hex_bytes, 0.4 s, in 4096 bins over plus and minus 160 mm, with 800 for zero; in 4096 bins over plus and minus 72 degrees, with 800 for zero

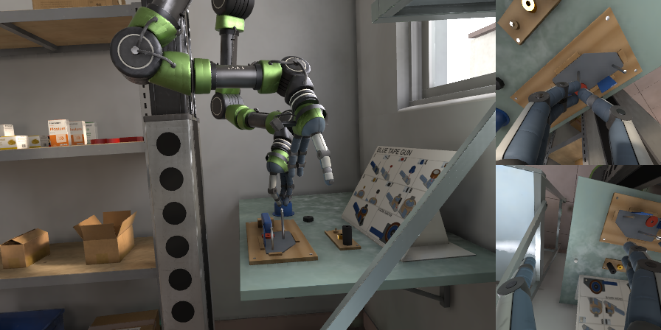R 133 96 695, 0 100 0, -31 0 95, 126, tips 0 -75 146, 12 74 147, -12 74 147. L 87 204 932, 0 100 0, -67 0 -74, 0, tips 0 8 145, 12 -5 147, -12 -6 146. Base. Camera 338, -1 10 100, 100 6 0

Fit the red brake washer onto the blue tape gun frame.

80080080080080080000080080080080080080080080080080080080080080080012B800AD382280051C8178004E0809800800800
